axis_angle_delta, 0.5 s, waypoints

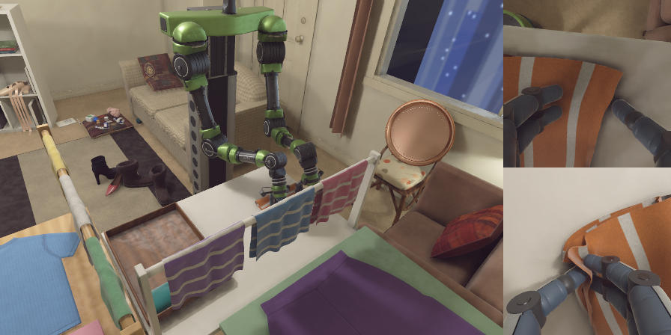R 584 -81 23, -8 3 -100, -95 29 8, 0, tips 0 -8 146, 12 5 147, -12 5 147. L 598 87 21, -10 0 -99, 99 0 -10, 49, tips 0 34 145, 12 -32 147, -12 -32 147. Base. Camera 1311 -816 1004, -63 50 -59, 60 80 5

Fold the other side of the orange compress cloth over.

right position: 0.0 0.0 0.0; thumb: 0.0 1.5 -0.7; index: 0.0 -1.2 -0.5; middle: 0.0 -1.2 -0.6
left position: 0.0 0.0 -0.6; rotation: 0.24 0.96 0.14 0.6; gripper: 4.7; thumb: 0.0 -0.2 0.0; index: 0.0 0.2 0.0; middle: 0.0 0.2 -0.1
base: 0.0 0.0 0.0
